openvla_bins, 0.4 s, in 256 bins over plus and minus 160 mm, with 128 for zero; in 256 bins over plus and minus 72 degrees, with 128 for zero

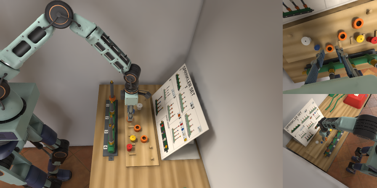R -61 106 1067, -8 69 72, 7 72 -69, 45. Base. Camera 912, 8 -69 -72

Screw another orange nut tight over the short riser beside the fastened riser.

127 140 141 128 128 128 84 128 128 128
